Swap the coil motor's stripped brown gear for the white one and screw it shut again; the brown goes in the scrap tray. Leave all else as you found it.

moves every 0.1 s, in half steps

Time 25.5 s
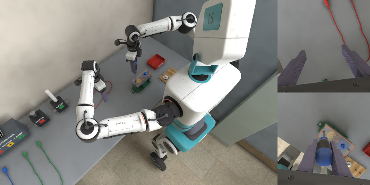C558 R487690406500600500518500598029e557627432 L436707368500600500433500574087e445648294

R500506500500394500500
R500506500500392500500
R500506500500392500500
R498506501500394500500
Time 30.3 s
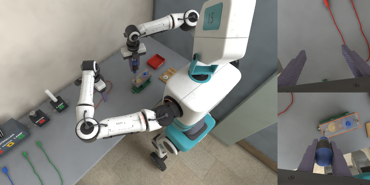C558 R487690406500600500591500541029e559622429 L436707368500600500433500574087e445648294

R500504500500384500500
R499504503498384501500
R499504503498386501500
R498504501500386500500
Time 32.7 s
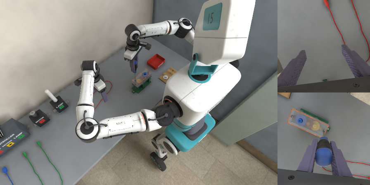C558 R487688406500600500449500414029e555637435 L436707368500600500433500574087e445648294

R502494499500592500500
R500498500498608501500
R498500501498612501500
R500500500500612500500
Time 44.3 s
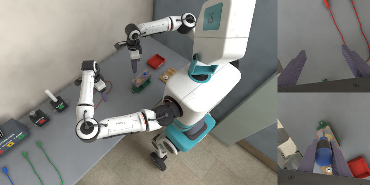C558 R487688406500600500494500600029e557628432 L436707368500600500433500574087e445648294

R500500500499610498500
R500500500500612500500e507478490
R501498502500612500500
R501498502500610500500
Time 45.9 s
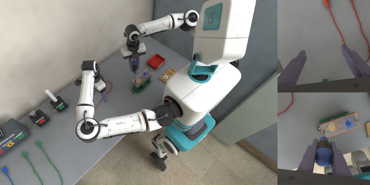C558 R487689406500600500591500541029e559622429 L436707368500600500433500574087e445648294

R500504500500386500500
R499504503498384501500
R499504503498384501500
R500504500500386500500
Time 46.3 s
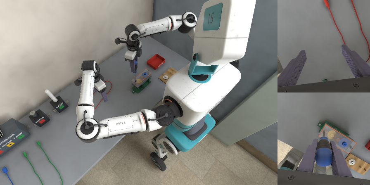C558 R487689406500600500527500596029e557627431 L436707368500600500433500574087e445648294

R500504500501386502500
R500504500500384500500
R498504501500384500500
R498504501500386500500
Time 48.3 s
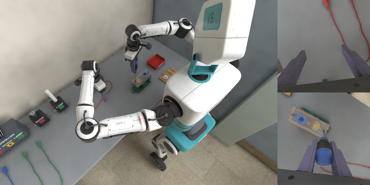C558 R487689406499600500456500410029e555638435 L436707368500600500433500574087e445648294

R500490500500556500500
R500494500500592500500
R498498501498608501500
R500500500498612501500
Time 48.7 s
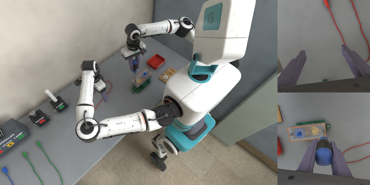C558 R487688406499600500409499459029e555635435 L436707368500600500433500574087e445648294

R500500500500612500500
R500500500500610500500e504482494
R500500500500610500500
R500498500498612501500
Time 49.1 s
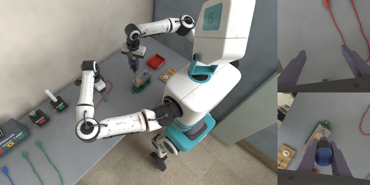C558 R487688406500600501409500542029e556632433 L436707368500600500433500574087e445648294

R500500500498612501500
R500500500500610500500
R500498500499610498500
R500498500500610500500
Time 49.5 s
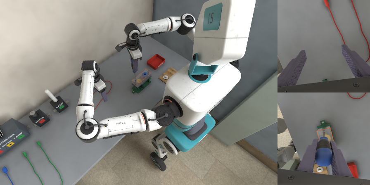C558 R487688406500600500472500596029e556629432 L436707368500600500433500574087e445648294

R500500500500612500500
R500500500500612500500e507478490
R500500500500610500500
R500500500500610500500
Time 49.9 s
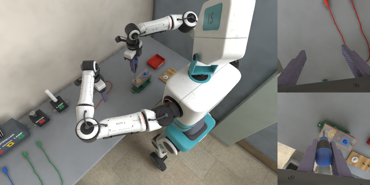C558 R487688406500600500545500589029e558625431 L436707368500600500433500574087e445648294

R500498500500612500500
R500498500500612500500
R500500500500610500500
R500500500499610498500
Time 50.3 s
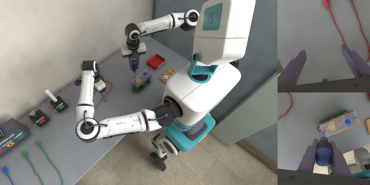C558 R487688406500600499599501514029e559621429 L436707368500600500433500574087e445648294

R500498500499612498500
R500500500500604500500
R502508499500564500500
R502512499500514500500
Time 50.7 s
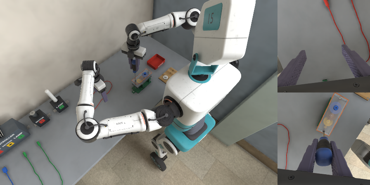C558 R487689406500600499589500455029e560618426 L436707368500600500433500574087e445648294

R500510500500454500500e499506507
R500504500500408500500e497514512
R500504500500390500500
R498504501500386500500
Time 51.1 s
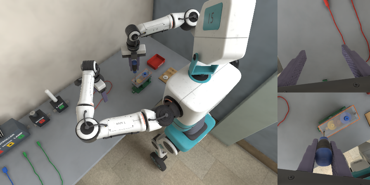C558 R487689406500600500598500521029e559621428 L436707368500600500433500574087e445648294

R499504503498386501500
R499504503498386501500
R500504500500386500500
R500504500500386500500
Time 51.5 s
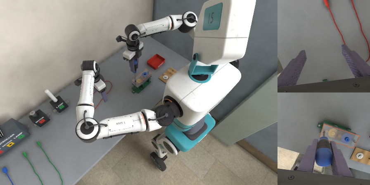C558 R487689406500600500547500588029e557626431 L436707368500600500433500574087e445648294

R500504500500384500500
R498504501498384501500
R498504501498386501500
R500504500498386501500
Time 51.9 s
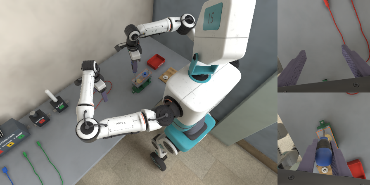C558 R487689406501600500473500596029e556630432 L436707368500600500433500574087e445648294

R500504500500386500500
R500504500500386500500e497510503
R498504501498386501500
R500504500498384501500
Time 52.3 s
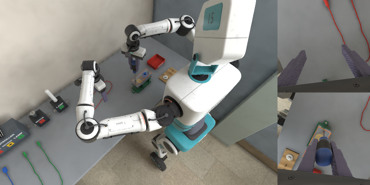C558 R487689406500600500405500532029e556632434 L436707368500600500433500574087e445648294

R500504500500384500500
R500504500500386500500
R500504500500386500500
R500504500500386500500
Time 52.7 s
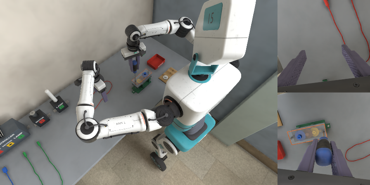C558 R487689406499600501415500448029e555636435 L436707368500600500433500574087e445648294

R500504500500386500500
R500504500500392500500
R500504500500432500500
hold
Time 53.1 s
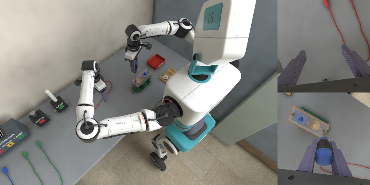C558 R487689406499600500460500408029e555638435 L436707368500600500433500574087e445648294

hold
hold
R498496501500506500500
R498488501500516500500
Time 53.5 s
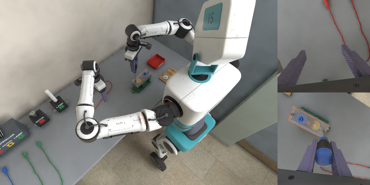C558 R487688406499600500457500410029e555638435 L436707368500600500433500574087e445648294

R500478500500528500500
R503470501500542500500
R504466505498568501500
R508468507498590501500
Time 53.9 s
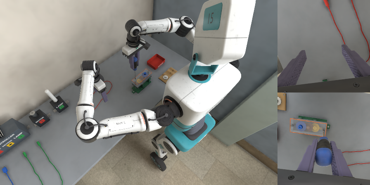C558 R487683406499600500430499429029e555634434 L436707368500600500433500574087e445648294

R516476517500600500500
R523486522499602498500e527478516
R525494526497604499500
R526500528497604499500
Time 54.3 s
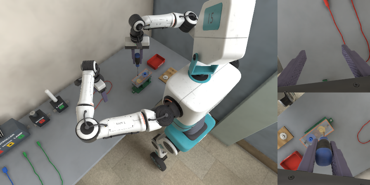C558 R492679412499600500400499509029e560629437 L436707368500600500433500574087e445648294

R528502527499602498500
R528502527499604498500
R528500527500604500500
R528500529500604500500
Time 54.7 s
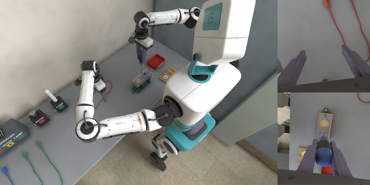C558 R498680418499600500437500578029e567627442 L436707368500600500433500574087e445648294

R528502529499604498500e535478515
R528502527499604498500
R526500528499604498500
R526500528499602498500
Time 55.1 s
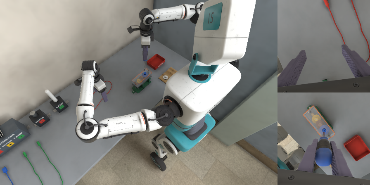C558 R504680424500600499512501599029e575623446 L436707368500600500433500574087e445648294

R528502527501602497500
R527500525502598499500
R520500520500578500500
R515500513499556498500
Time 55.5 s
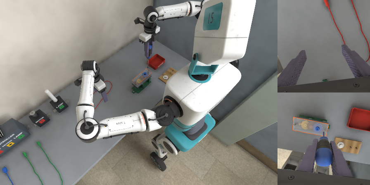C558 R510681429500600499570501571029e582619447 L436707368500600500433500574087e445648294

R508500507501530497500e508488494
R501500502502510499500
R500500500
hold
R500502500
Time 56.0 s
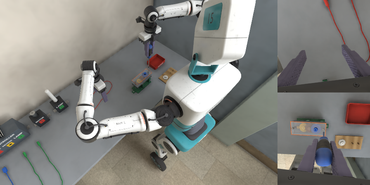C558 R510681430500600500577500564029e583618447 L436707368500600500433500574087e445648294

R500512500
R500526500
R500534500498500501500
R500534500
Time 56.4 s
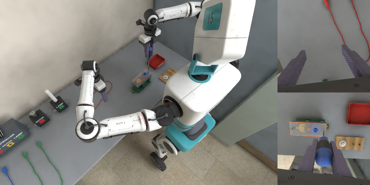C558 R510686430500600499577500564029e583620448 L436707368500600500433500574087e445648294

R500528500
R500520500500494500500
R500510500500456500500
R500504500501414502500
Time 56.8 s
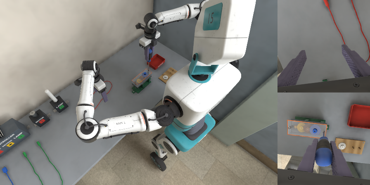C558 R510690430500600499567500575029e583622450 L436707368500600500433500574087e445648294

R500502500500396500500
R500502500500394500500
R500502500500394500500e498520510
R500502500498394501500
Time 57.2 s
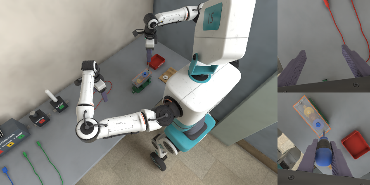C558 R510690430501600500493500600029e582627452 L436707368500600500433500574087e445648294

R498502501498392501500
R498502501500392500500
R500502500501394502500e499516507
R500502500501394502500
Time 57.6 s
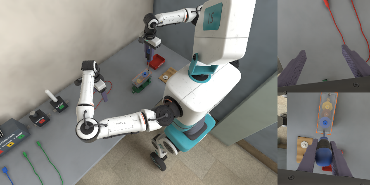C558 R510690430500600501422500563029e581631454 L436707368500600500433500574087e445648294

R498502501498394501500
R498502501500394500500
R499502498500394500500
R500502500500394500500e500514504
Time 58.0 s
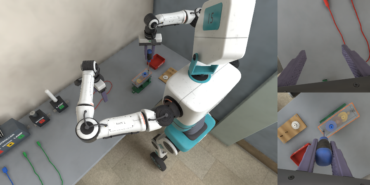C558 R510690430500600501400500497029e580636455 L436707368500600500433500574087e445648294

R500502500498392501500
R500502500498392501500
R499502498500394500500
R499502498500402500500
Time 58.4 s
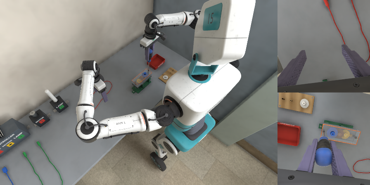C558 R510690430499600501442500419029e579639456 L436707368500600500433500574087e445648294

R500502500500438500500
hold
hold
hold
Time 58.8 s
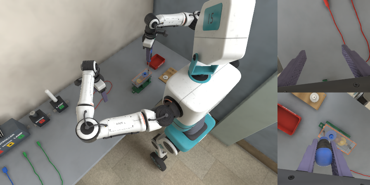C558 R510690430499600500466500406029e579640456 L436707368500600500433500574087e445648294

R500496500500508500500e505484498
R500488500500522500500e508468494
R500488500500558500500e509464491
R500494500500594500500e507472492
